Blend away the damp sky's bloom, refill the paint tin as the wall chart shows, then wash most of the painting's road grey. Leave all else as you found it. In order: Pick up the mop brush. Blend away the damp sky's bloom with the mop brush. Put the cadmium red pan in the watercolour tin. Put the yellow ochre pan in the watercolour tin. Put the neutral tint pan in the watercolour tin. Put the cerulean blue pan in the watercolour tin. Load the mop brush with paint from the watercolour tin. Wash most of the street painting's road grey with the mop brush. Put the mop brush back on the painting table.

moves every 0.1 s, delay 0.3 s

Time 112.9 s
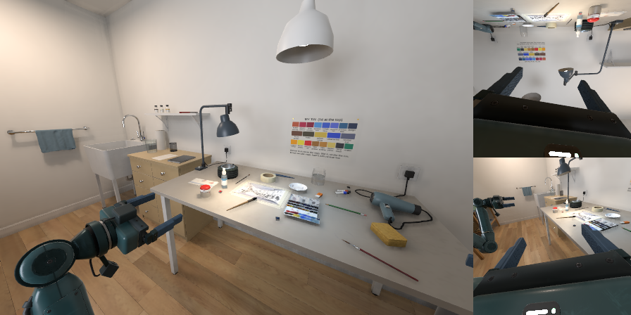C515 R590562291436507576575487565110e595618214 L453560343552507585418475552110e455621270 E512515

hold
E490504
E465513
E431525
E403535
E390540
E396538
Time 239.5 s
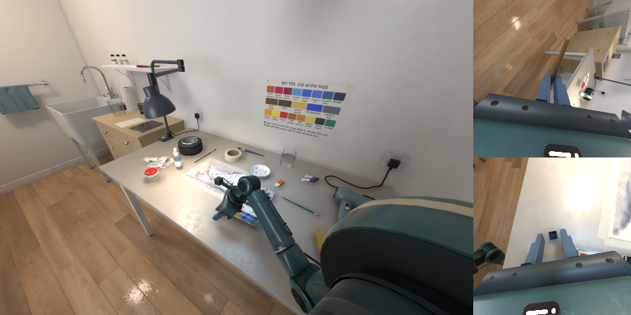C533 R479635348444582510517500598032e546615282 L369584253465570562501434575008e406597166 E469533

hold
hold
hold
hold
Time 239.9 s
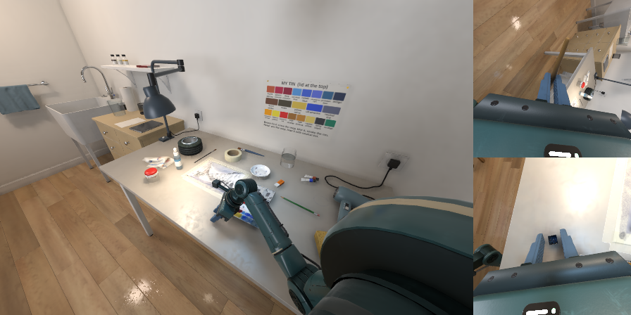C533 R478638349444582510518500598032e545616281 L369584253465570562501434575008e406596166 E469533

hold
R500500500500500500468
hold
hold
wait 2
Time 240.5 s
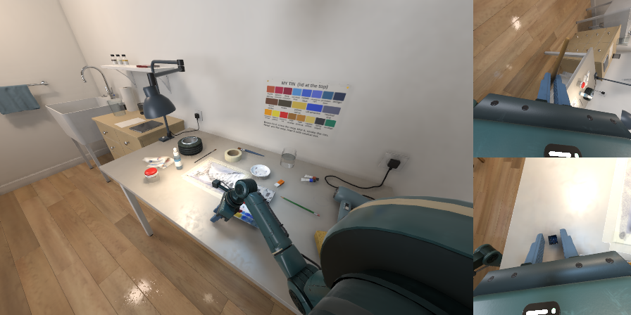C533 R478638349444582510518500598032e545616281 L369584253465570562501434575008e406597166 E469533

hold
R500498500
R500494500
R500488500
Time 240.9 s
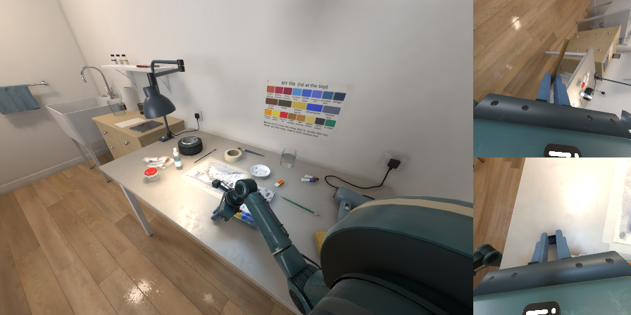C533 R478638349444582510518500598016e545616281 L369584253465570562501434575008e406597166 E469533

R500483500
R500482500
R500486500
R500492500
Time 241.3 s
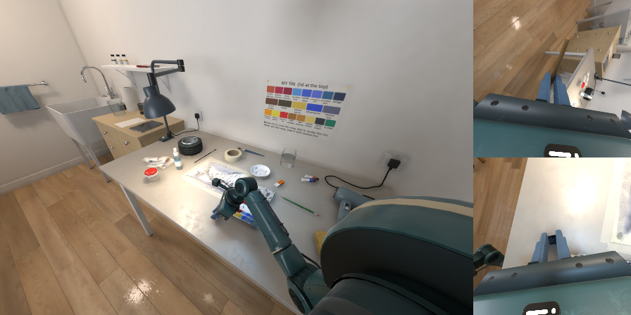C533 R478635349444582510518500598016e545615282 L369584253465570562501434575008e406597166 E469533

hold
hold
hold
hold
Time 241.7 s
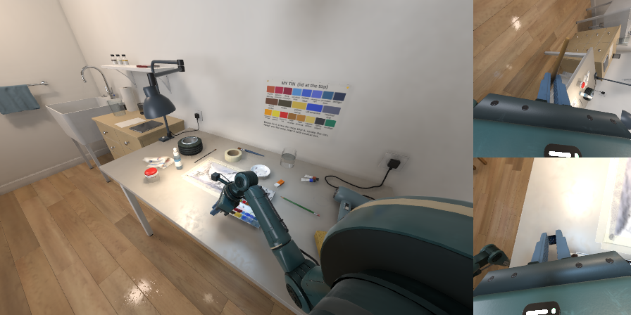C533 R478629349444582510518500598016e544615284 L369584253465570562501434575008e406597166 E469533

hold
hold
hold
R504499503500501500500
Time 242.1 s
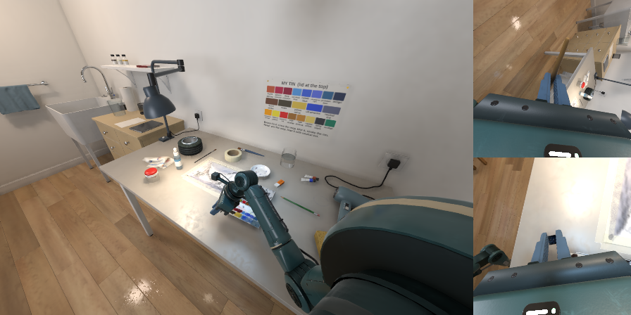C533 R478629349444582510518500598016e544615284 L369584253465570562501434575008e406597166 E469533

R509498508500503500500
R517496515500505500500
R524494521500506500500
R532494525500508500500e515497509
R538494526500509500500
R542496523501510500500
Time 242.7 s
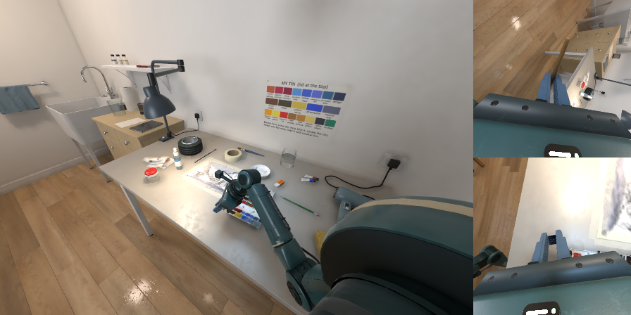C533 R482628352444582513522500598016e545614285 L369584253465570562501434575008e406597166 E469533

R543499520501510500500
R545500518500510500500
R544500517500509500500
R541500516500509500500
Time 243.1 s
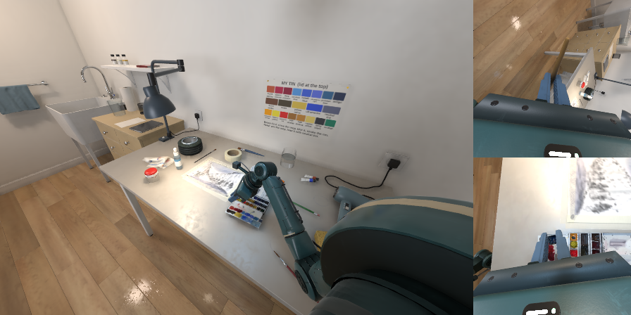C533 R497626363446582520534500594016e552613288 L369584253465570562501434575008e406596166 E469533

R535501513500508500500
R525500509500505499500
R514500506500503499500
R507500503500502500500
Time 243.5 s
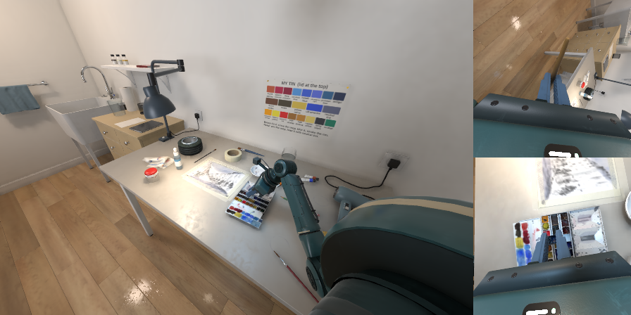C533 R516626370449582527547500588016e558612288 L369584253465570562501434575008e406597166 E469533

R502500501
hold
hold
hold
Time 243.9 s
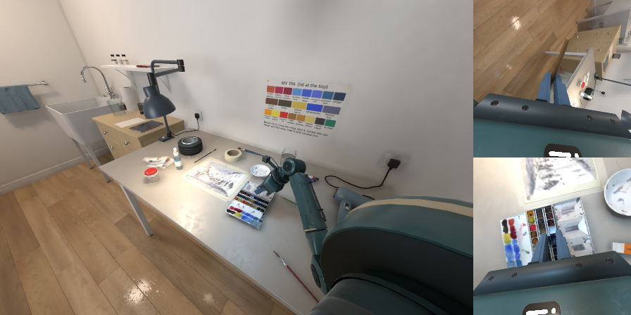C533 R524626373451582530552500585016e561612289 L369584253465570562501434575008e406597166 E469533

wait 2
R497503501497500499500
R494508503494499499500
R489513506490499498500
R486517507487499497500
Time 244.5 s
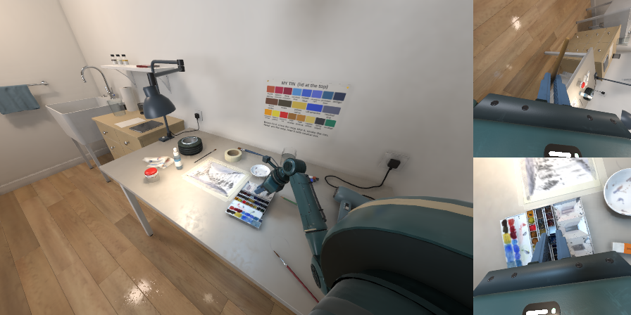C533 R524626373451582530552500585016e561612289 L369584253465570562501434575008e406596166 E469533

R488515506489500497500
R492510504492500498500
R496506501
R499505500
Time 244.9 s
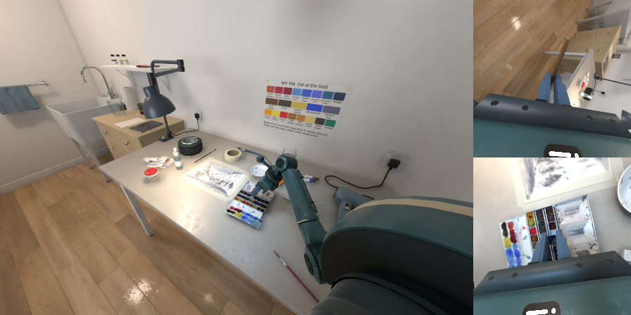C533 R520631375453587518552510585016e557609296 L369584253465570562501434575008e406596166 E469533

R500505500
hold
R499501501
R498500502
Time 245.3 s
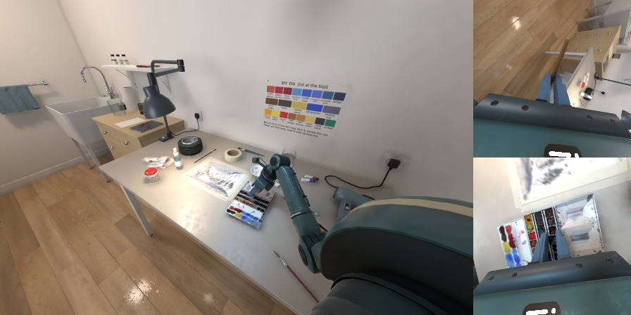C533 R518635376455589511552515584016e555607299 L369584253465570562501434575008e406596166 E469533

R499500503
R500501502501500500500
R500501501506500501500e506504492
R501501500511500503500
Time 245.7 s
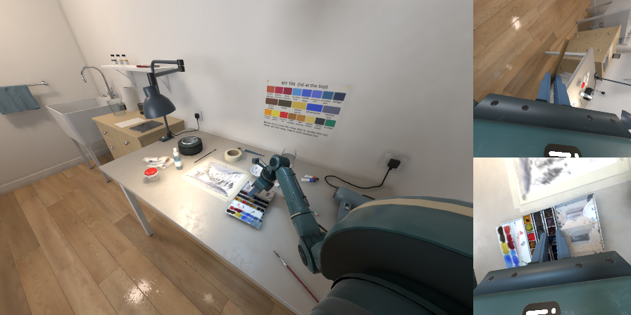C533 R517635377455589512552515584016e555607299 L369584253465570562501434575008e406596166 E469533

R501502499513500503500
R501503499513501503500
hold
R501503499502500500500
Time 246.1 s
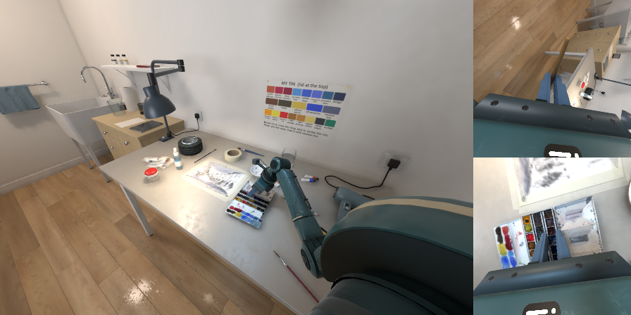C533 R517636378453586519551509585016e557609296 L369584253465570562501434575008e406597166 E469533

hold
hold
R500503500499500500500
hold
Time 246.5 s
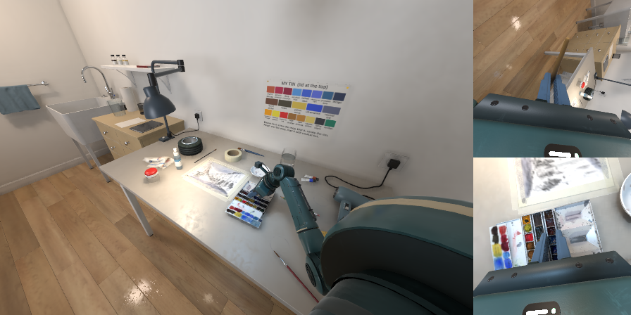C533 R517636377451582530552500586016e558612290 L369585253465570562501434575008e406597166 E469533

hold
R500498500
R501494499
R500490499
R500490499
R500494500
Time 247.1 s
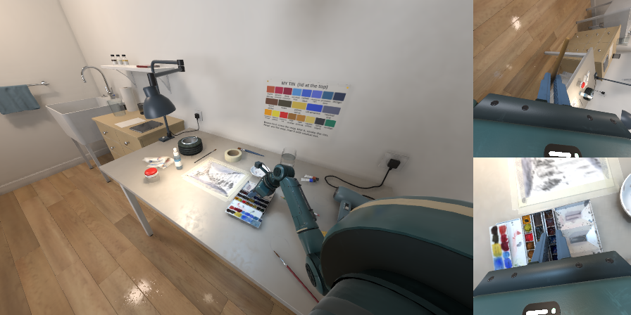C533 R517636377451582530551500586016e558612290 L369585253465570562501434575008e406597166 E469533

hold
hold
hold
hold
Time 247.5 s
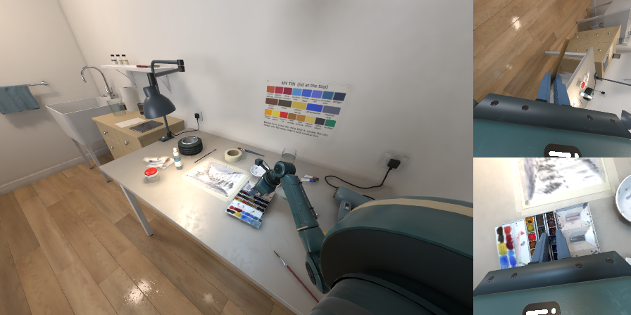C533 R517632377451582529552500586016e558611291 L369584253465570562501434575008e406596166 E469533

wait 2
R500501500497501499500
R500502500494501499500
R500503501490500498500
R500504501487500497500
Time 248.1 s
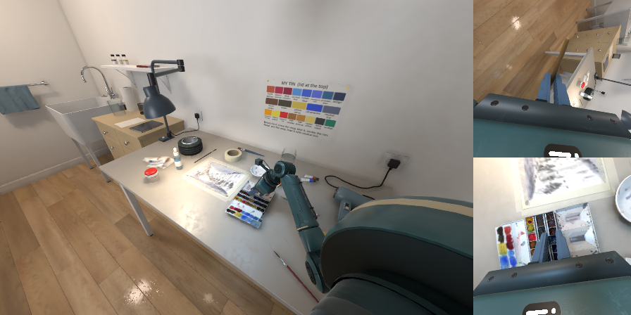C533 R517632377451582529552500586016e558611291 L369584253465570562501434575008e406597166 E469533

R501504500489500497500
R501503499493500498500
R500503500
R499504500499500500500
